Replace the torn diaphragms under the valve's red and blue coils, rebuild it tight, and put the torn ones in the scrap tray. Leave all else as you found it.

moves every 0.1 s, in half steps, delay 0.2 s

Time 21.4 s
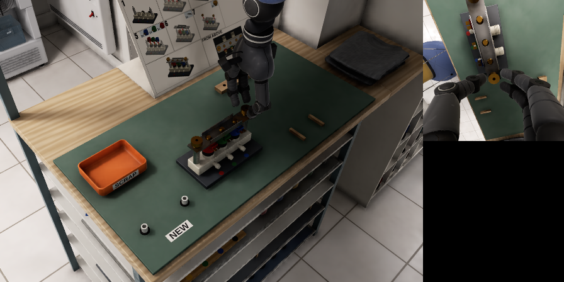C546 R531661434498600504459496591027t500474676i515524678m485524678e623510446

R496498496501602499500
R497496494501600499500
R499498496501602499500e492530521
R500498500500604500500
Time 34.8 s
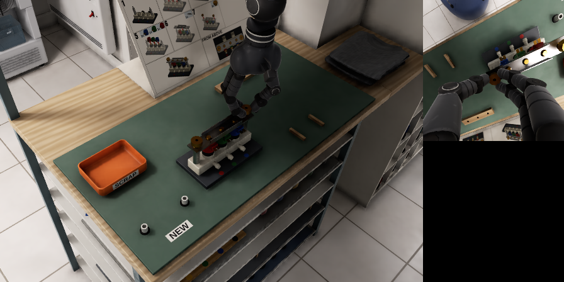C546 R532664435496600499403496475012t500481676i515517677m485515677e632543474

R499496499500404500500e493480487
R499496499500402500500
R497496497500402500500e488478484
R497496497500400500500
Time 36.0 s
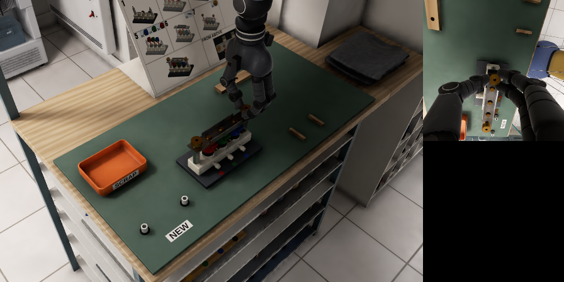C546 R531663435504600497581495441012t500482676i515517677m485515677e624527461

R499496496500396500500e483468464
R499496496500396500500
R499494496500396500500
R500496497500396500500e490470466
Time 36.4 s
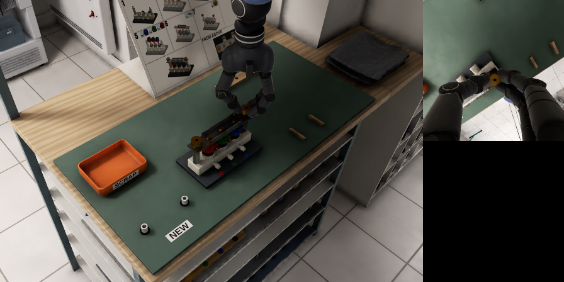C546 R531663434505600500599495513012t500482676i515517677m485515678e621519453

R500496497501396501500
R500496497501396501500
R500494497499396501500e497472470
R500496497499396501500
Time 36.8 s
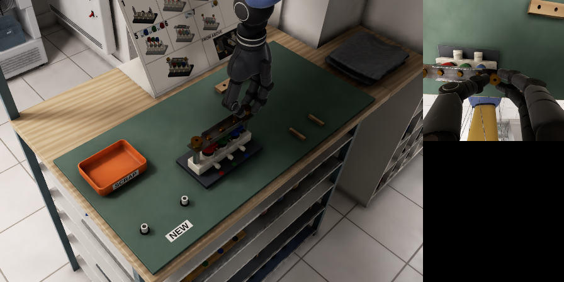C546 R531663434504600503570495571011t500482676i515517677m485515678e619512445

R500496497501396501500
R500494497501398501500
R499496499500404500500t500512495i500491497m500490496e505490490
R499496499500428500500t500504499i500497499m500497499e509506513
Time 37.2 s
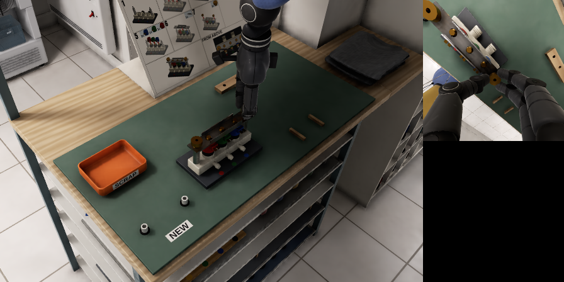C546 R532663434500600505492495600011t500482676i515516677m485515678e618506439

R499496499500458500500t500499500i500501500m500501500e513520532
R497496497500482500500t500498500i500502500m500502500
Rt500498499i500504500m500504500
Rt500497499i500505500m500504500
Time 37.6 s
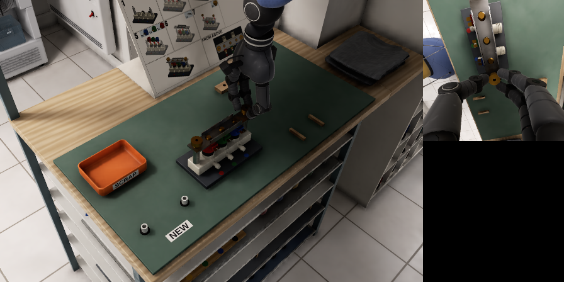C546 R532663434498600504449495586015t500479676i515517677m485516678e620506440

Rt500496500i500505500m500508500
Rt500496501m500507500
R501494499500502500500t500498501i500503501m500504500e504508513
R500486497500506500500e511512520
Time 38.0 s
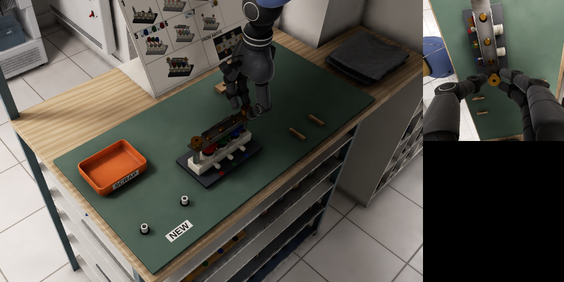C546 R531663434498600504449495586024t500475676i515522677m485522678e620506440

R499484496500524500500e517532544
R499488496500552500500e519570581
R500494497500578500500e513584587
R499498499500594500500
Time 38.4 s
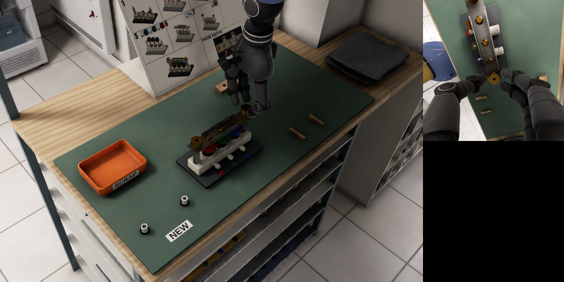C546 R531661434498600504460495591028t500474677i515524678m485525678e623509445

R497498497501600499500
R497496494501602499500
R497496494500602500500e491532520
R497498500500604500500
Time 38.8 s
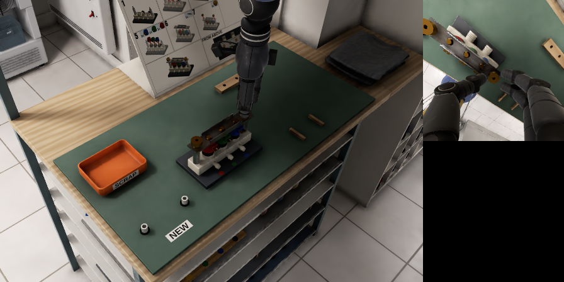C546 R531661434501600504517496598028t500474677i515524678m485525678e624521457

R499498501500606500500
R500500500501606499500e496534523
R500498500501604499500
R499498499500600500500
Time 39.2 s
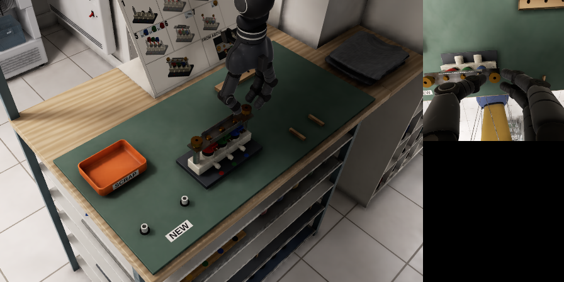C546 R531660434504600502586496551028t500474677i515524678m485525678e624528462

R500498500500602500500e506534524
R503498500500600500500
R501496499500596500500
R501498499501592499500e507516513
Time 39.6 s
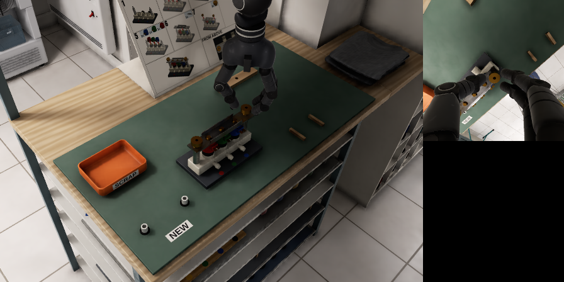C546 R531661435504600499598495479028t500474677i515524678m485525678e625534466

R501498499501590499500
R500496497500594500500e512520516
R501498499500596500500
R503498500500596500500
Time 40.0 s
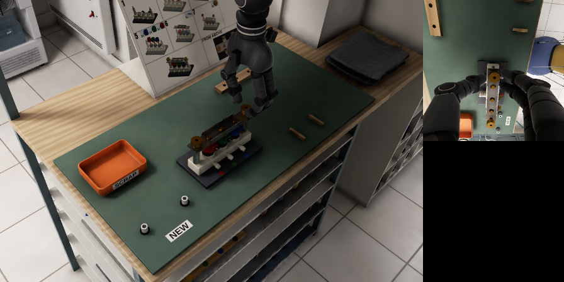C546 R531660435503600497569496428028t500474677i515524678m485525678e627538470

R503500497500598500500e514532520
R503498497500598500500
R503496494500598500500
R503498497500596500500e509524516
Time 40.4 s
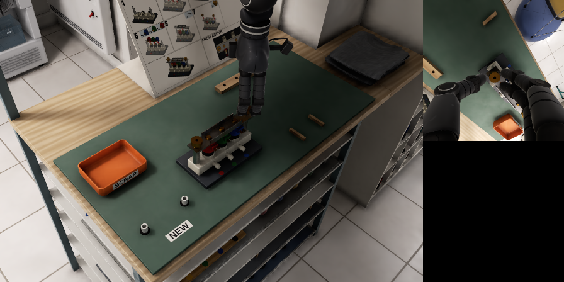C546 R531661435500600495496495400028t500474677i515524678m485525678e631544474

R503498497501596499500
R502498496501598499500
R502498493500596500500e504524510
R502498496501596501500
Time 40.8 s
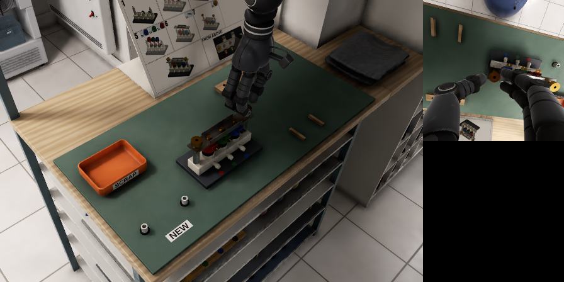C546 R532660435497600497432496427028t500474677i515524678m485525678e632548477

R503496494501596501500e500516506
R502498493500598500500
R500498494500596500500e492506500
R499498496500590500500e491462481
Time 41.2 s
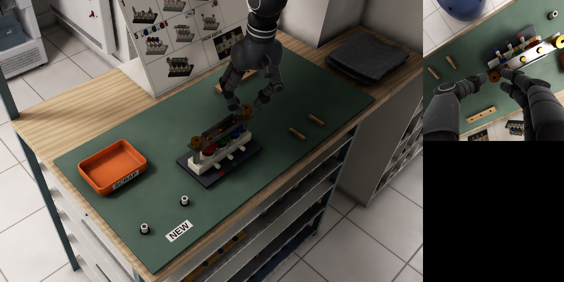C546 R532660435495600500401495489028t500474677i515524678m485525678e633552478

R499496496500578500500t500505500i500494500m500495500e495444474
R500504494500550500500
R502514496500522500500t500505500i500494500m500495500
R500512500t500505500i500494500m500495500
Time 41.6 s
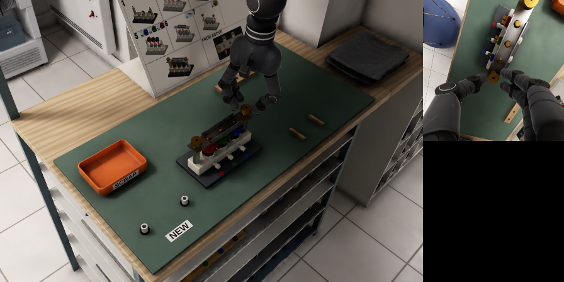C546 R532661434496600502410496543026t500475677i515524678m485524678e631546475

R500504500t500501500i500494500m500495500
R500500497t500500499i500500499m500495500
Rt500500499m500495500
Rt500507498i500494498m500497499
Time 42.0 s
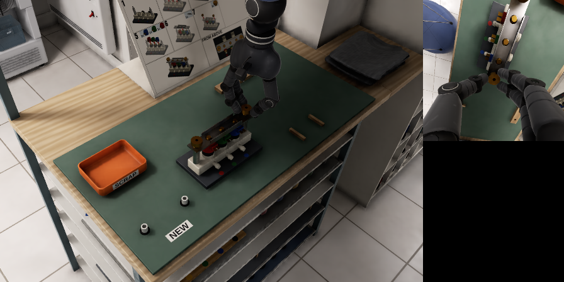C546 R532663434496600502415496552017t500478677i515518679m485517678e630547475

Rt500514496i500488497m500493497
R502498496500494500500t500516494i500487496m500491495
R500498497500470500500t500516494i500487495m500490495e504494499
R501498499500444500500t500514495i500487496m500491496
R501498499500422500500t500515495i500487496m500490497
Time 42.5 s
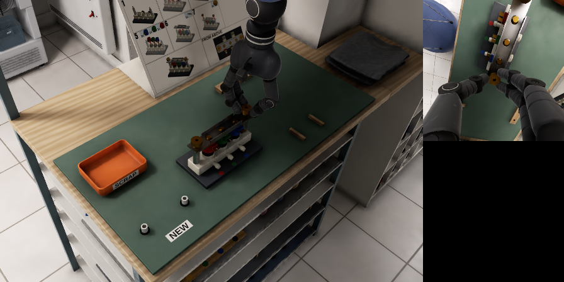C546 R532663434496600502413496548014t500480676i515517678m485516678e630547476

R500498500500410500500t500517493i500485494m500488495e509486497
R500498500500406500500t500519492i500484493m500486494
R499498499500404500500
R499496499500404500500t500518492m500487495e502486493
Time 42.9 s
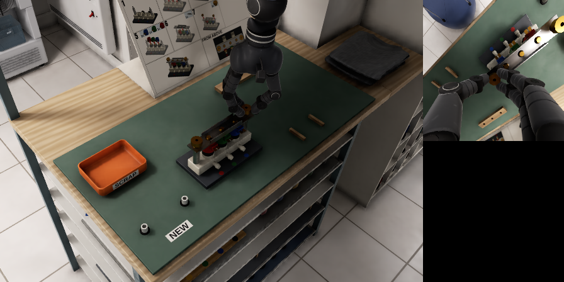C546 R532663435496600499400496493012t500481676i515516678m485516677e632544475

R499496499501404501500i500485494
R499496499501404501500e495480489
R499496499500402500500
R497496497500400500500e486478483
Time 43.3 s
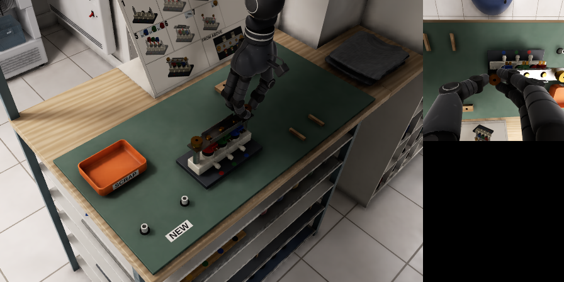C546 R532663435497600497429495430012t500481676i515515678m485515677e632541473

R497496497500402500500
R497496497500400500500e481476477
R497496497500400500500
R499496496500400500500e481472474
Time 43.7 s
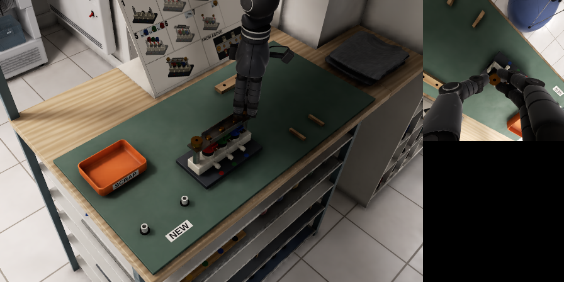C546 R531663435500600495493495400012t500481676i515515678m485515677e630535469

R499496496501400501500
R499496496501400501500e480470470
R499496496500400500500
R497496494500398500500e478470468
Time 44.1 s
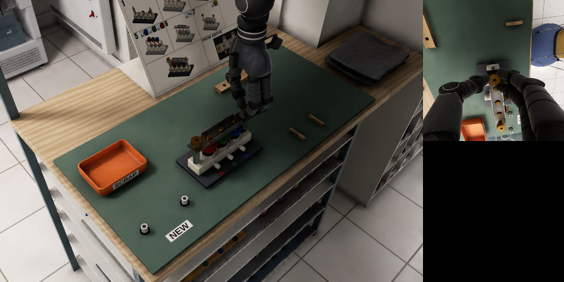C546 R531663435503600497562496421012t500481676i515516678m485515677e626529463

R499496496500402500500e482480475
R500496494500420500500e493508501
R502496496500446500500e501532524
R500494497500474500500e502532526
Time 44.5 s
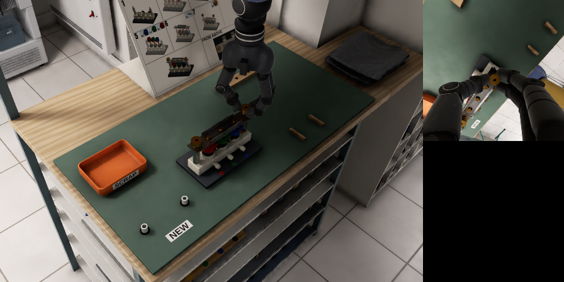C546 R531663435504600499596495474012t500481676i515516678m485515677e622522457

R500492497
Rt500517493
Rt500512496i500489496m500491497
hold
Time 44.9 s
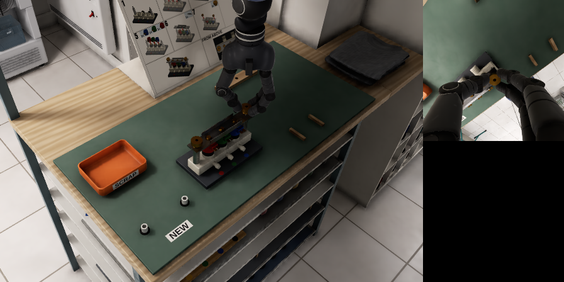C546 R531662435505600500600495498012t500481676i515515678m485515677e623527460

hold
Rt500513495
hold
R500490497
R500482497
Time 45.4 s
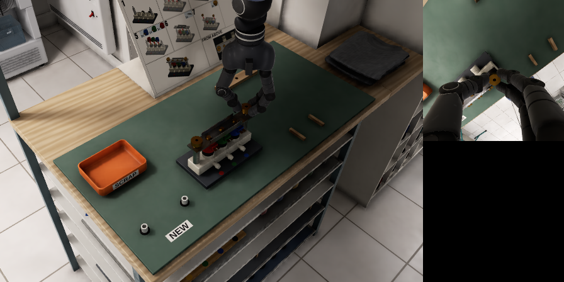C546 R531662434505600500600495498012t500481676i515515678m485515677e623527460

R500472497
R500466497
R506466495500506500500
R514474489500514500500
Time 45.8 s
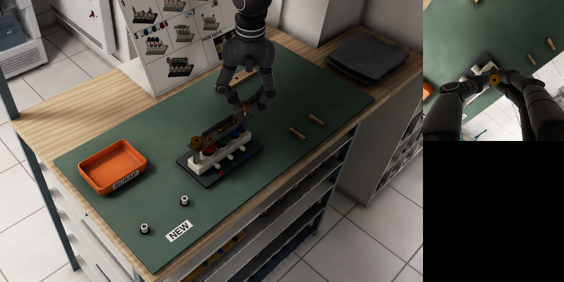C546 R531659434505600500600495498012t500481676i515516678m485516677e624525460

R525482485500522500500
R530486483500530500500
R535490478500534500500t500514494m500490496
R536494477501536499500t500516493i500487495m500489495
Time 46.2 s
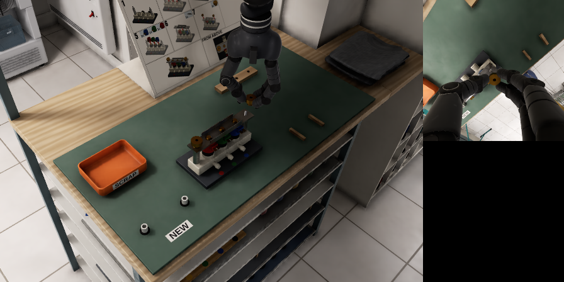C546 R534654433504600499599496489012t500481676i515516678m485516677e628523460

R536498477501536499500t500517493i500485495m500487495
R537500479499534499500t500518493i500484494
R536506480499534499500m500487495
R537514479500536500500
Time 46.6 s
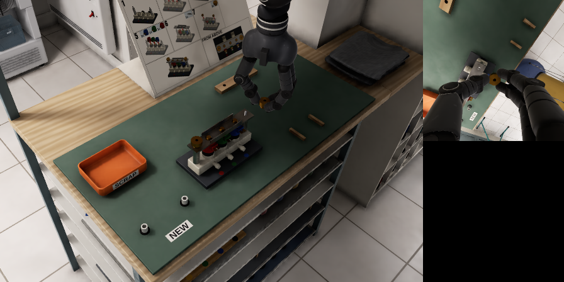C546 R540653430504600499594496466012t500481676i515516678m485515677e634524464

R535532478500534500500e514524520
R532548481500530500500
R526566484499526499500
R523584487499522499500
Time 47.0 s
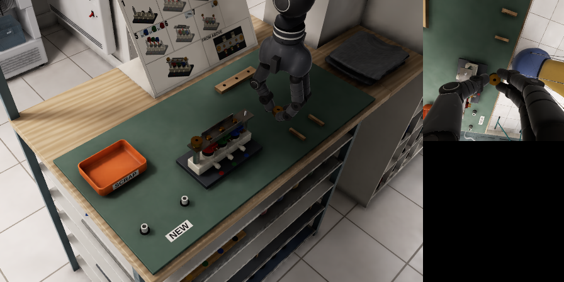C546 R548656426503600498582496444012t500481676i515515678m485515677e639528468

R516592491500514500500t500517493i500485494e478558526
R510592493500508500500e472556520
R506574495500504500500t500518492e477550516
R503556494e484542515
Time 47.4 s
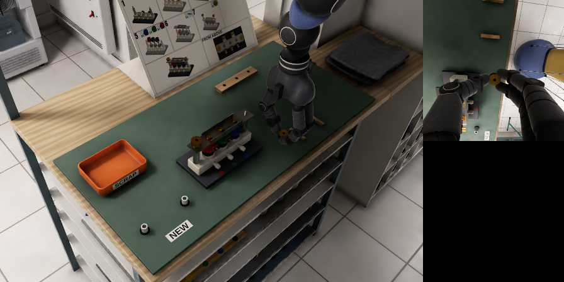C546 R553672423504600497571495430011t500481676i515515678m485515677e636539473

R502528496e491524508
R502508496501500501500
Rt500516493
Rt500514494i500487494m500489495
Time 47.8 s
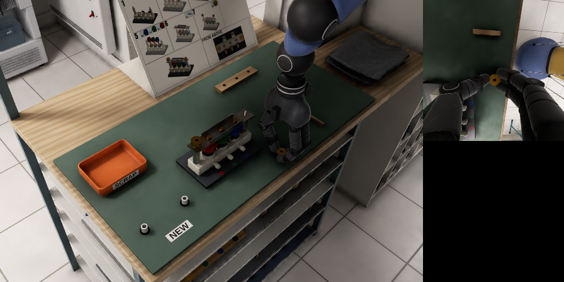C546 R554687422504600496569495428011t500481676i515515678m485515677e631546475

Rt500510496i500490496m500492497
Rt500504499i500496499m500497499
R500496497t500500499i500501500m500501500
Rt500499500i500502500m500502500
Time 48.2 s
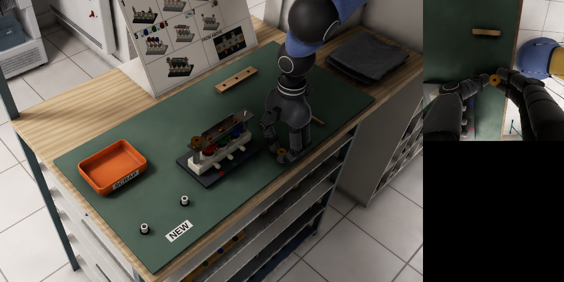C546 R554687422503600497569495428012t500481676i515515678m485515677e631546475

Rt500498500i500503500m500503500
Rt500497500i500504500m500504500
Rt500494500i500508500m500506500
Rt500496500m500506500
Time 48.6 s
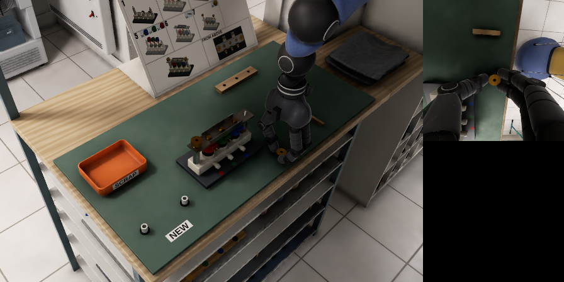C546 R554687422503600497569495428017t500479676i515518678m485518677e631546475

Ri500504499m500504500
R499496499
Rm500500501
hold
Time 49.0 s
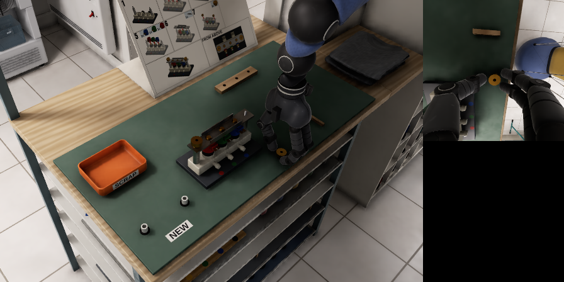C546 R554687422503600497569495428028t500474676i515525678m485524677e631546475

hold
R500478497
R500456497500502500500
R496428496500508500500
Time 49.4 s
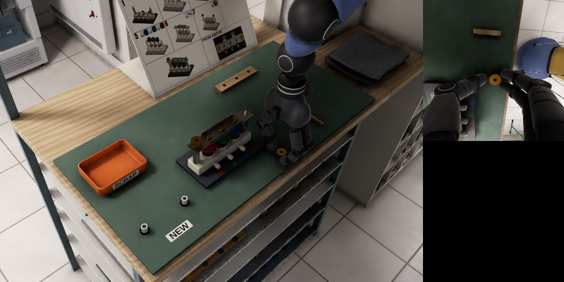C546 R554687422503600497569495428028t500474676i515525678m485524678e631546475

R490410495500518500500e527454485
R478404491500536500500e520452481
R465410486500554500500
R455428484501572499500
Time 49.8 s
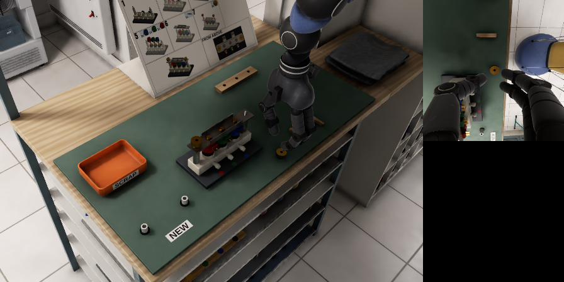C546 R553671422502600496562496422028t500474676i515525678m485524678e636539473

R448444483500584500500e479494489
R444460481500592500500e471502492
R443472480500596500500e465510492
R444482478500598500500e458518493
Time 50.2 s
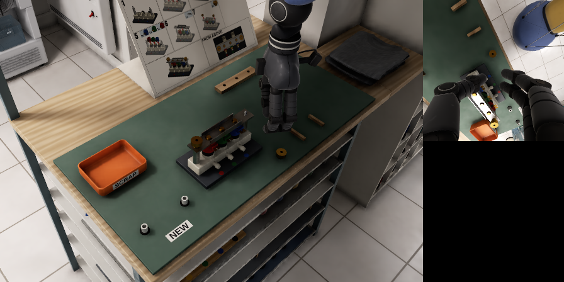C546 R543657419500600496512496401028t500474676i515525678m485524678e635533470

R441488478500598500500e455520493
R440492480500598500500e452522493
R441498478500598500500e451526491
R441500478501600501500e448526488
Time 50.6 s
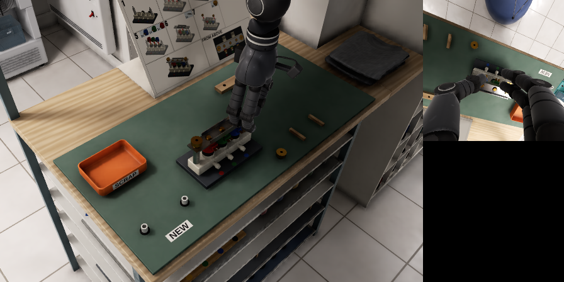C546 R530654415498600496444496417028t500474676i515525678m485524678e626535467

R441500478501600501500e447526487
R441500478501600501500e444526484
R441502478501598501500e443520477
R444504478501594501500e446496463
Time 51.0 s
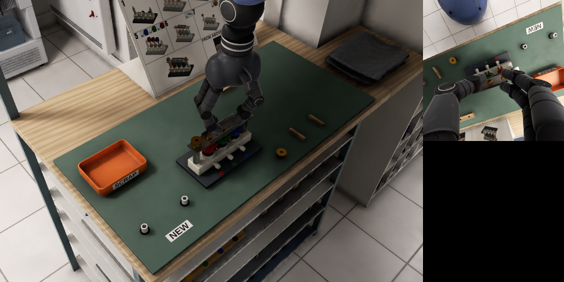C546 R517654411496600499403496476028t500474676i515525678m485524678e615540464

R448504480501588501500e450496464
R461508485501566501500e461510479
R476514489501542501500
R489510494501522501500
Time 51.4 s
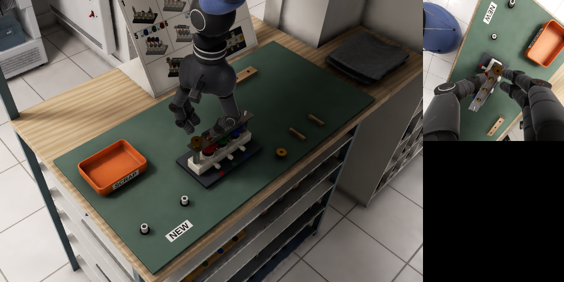C546 R506655408497600502409496541028t500474676i515525678m485524678e603540457

R496502496
hold
hold
R502510496
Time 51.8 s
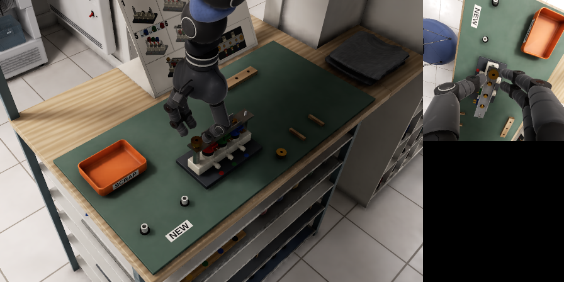C546 R504657407497600503416496554028t500474676i515525678m485524678e599543456

R502522496
R500528497
R500526497
R500516497
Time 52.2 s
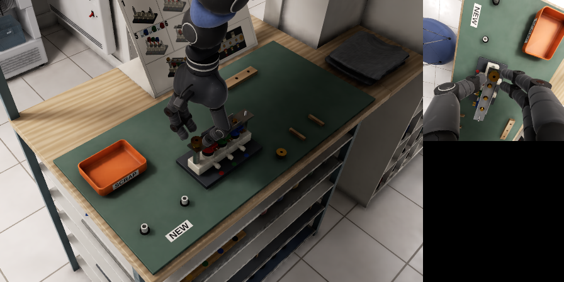C546 R504661407496600503415495553028t500474676i515525678m485524678e598544456

hold
hold
Rt500504500i500497500m500495499
Rt500505500i500496500m500494499
Rm500494500
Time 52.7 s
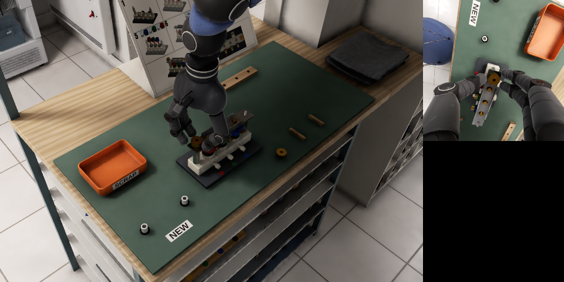C546 R504664407496600503415495553028t500474676i515525678m485524678e597547457

Rt500505500i500496500m500496500
Rt500499500i500496500m500496500
Rt500499500m500495500
Ri500496501m500499500
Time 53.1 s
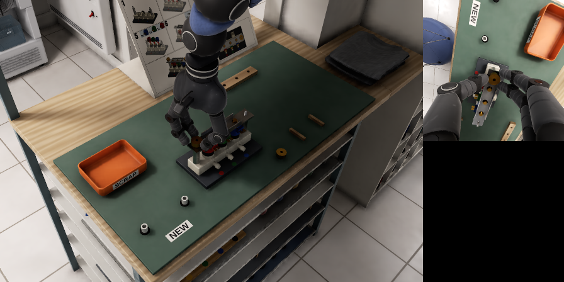C546 R504664407496600503415495553019t500478677i515521678m485519678e598547457

Ri500496501m500501500
Ri500496500
Rt500501499i500499499m500498499
Rt500507498i500495498m500493498
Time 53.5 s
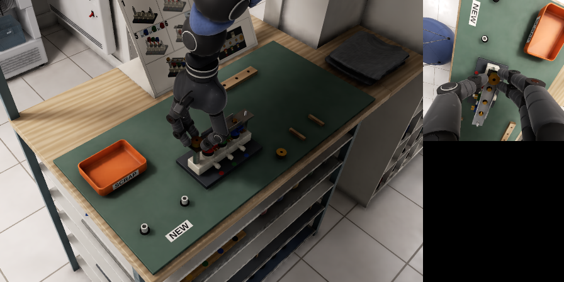C546 R504664407496600503415495553017t500477677i515517679m485518678e598547457

Rt500509497i500493497m500491497
R500498497500490500500t500510497i500492497m500491497
R500496497500476500500t500511496i500491497m500490497e503494500
R501496499500456500500t500513495i500490496m500489496
R501496499500440500500e507488499
R501496499500420500500t500515494i500489495m500488495
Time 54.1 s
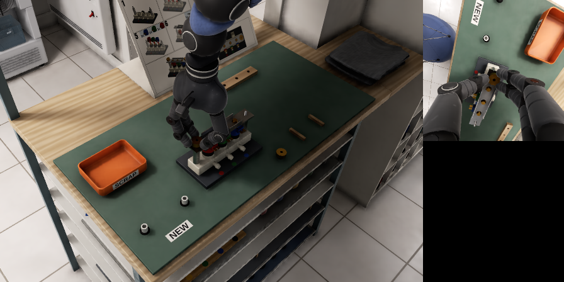C546 R504664407496600502411496546013t500480676i515515678m485515678e598546457

R501496499500408500500t500517493i500487495m500486494e507480493
R500496500500402500500
R500496500500400500500e505474487
R500496500500398500500
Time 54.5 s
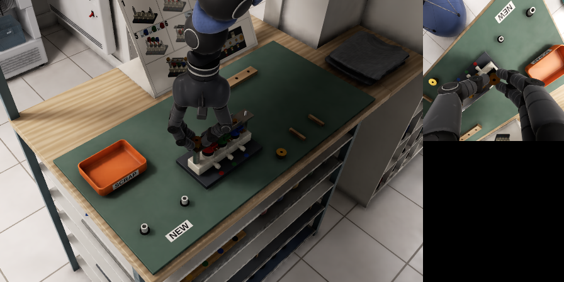C546 R504664407496600500400496493012t500480676i515514677m485515678e599542456

R500496500500398500500e498472480
R497496500500400500500
R497496500500400500500e491472473
R496496498500400500500
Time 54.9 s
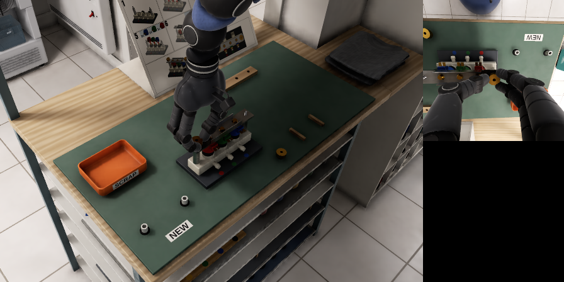C546 R504664408497600497431496428011t500481676i515514677m485515678e600536452

R496496498500400500500e486468464
R496496498500400500500
R497496497500400500500
R496496496500396500500e483466453
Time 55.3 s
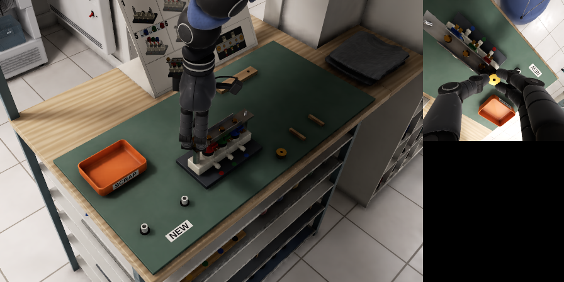C546 R503664408500600495496495400011t500481676i515514678m485515678e598529446

R496496496501396501500
R496496496501396501500e482464446
R496496496500396500500
R497496494500394500500
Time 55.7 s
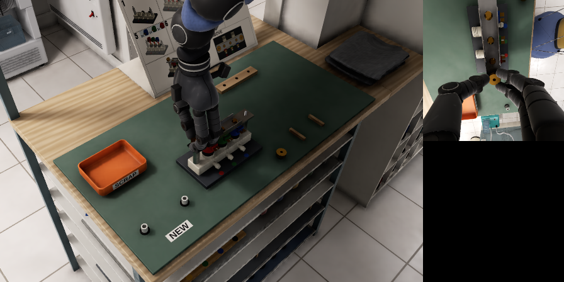C546 R503664408503600497565495424011t500481676i515514678m485515678e595521436

R497496494500390500500e485466440
R497494494501390501500
R497496491501390501500e486466436
R499496493499390501500e488468437
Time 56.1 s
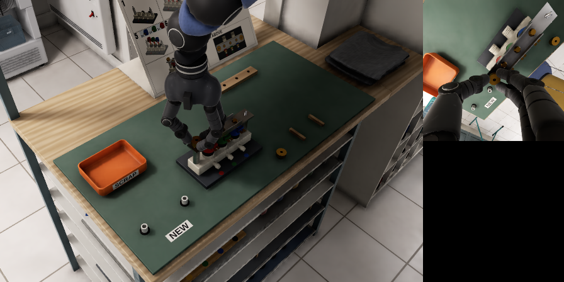C546 R503664408505600500600495492011t500481676i515514678m485515678e592514424

R499494493500390500500
R499496493500394500500
R500496494500396500500
R500494494499398501500e502490482
